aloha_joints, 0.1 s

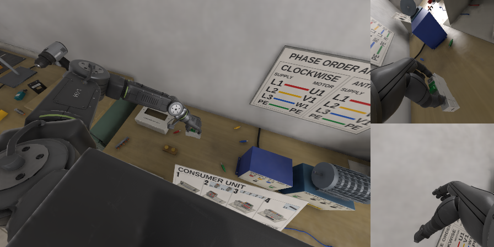R joints 4 75 46 132 56 -66 136, 448 -382 1493, 85 52 8, 53 -84 -15, 81, tips 13 -10 103, 18 89 104, 3 89 105, -11 90 102, -24 88 86. L joints 75 44 -117 97 100 -21 -46, 447 112 896, 7 1 -100, -11 99 0, 26, tips 13 -12 105, 14 -63 106, 6 -37 54, -8 -33 49, -18 -33 45. Torso joints 860. Base. Head 22 58. Camera 118 25 1516, 49 20 -85, 38 -93 0
[1.315, 0.761, -2.044, 1.696, 1.738, -0.372, -0.803, 0.32, 0.013, -0.012, 0.105, 0.014, -0.063, 0.106, 0.006, -0.037, 0.054, -0.008, -0.033, 0.049, -0.018, -0.033, 0.045, 0.067, 1.314, 0.804, 2.300, 0.984, -1.152, 2.375, 1.00, 0.013, -0.010, 0.103, 0.018, 0.089, 0.104, 0.003, 0.089, 0.105, -0.011, 0.090, 0.102, -0.024, 0.088, 0.086, 0.860, 0.000, 0.000, 0.000, 0.386, 1.011]

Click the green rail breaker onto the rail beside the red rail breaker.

[1.306, 0.976, -1.930, 2.014, 1.020, -0.397, 0.003, 0.14, 0.015, -0.034, 0.100, 0.016, -0.041, 0.099, 0.006, -0.038, 0.053, -0.008, -0.034, 0.048, -0.018, -0.034, 0.044, 0.069, 1.318, 0.803, 2.298, 0.987, -1.153, 2.377, 1.00, 0.013, -0.010, 0.103, 0.018, 0.089, 0.104, 0.003, 0.089, 0.105, -0.011, 0.090, 0.102, -0.024, 0.088, 0.086, 0.859, 0.000, 0.000, 0.000, 0.383, 1.011]
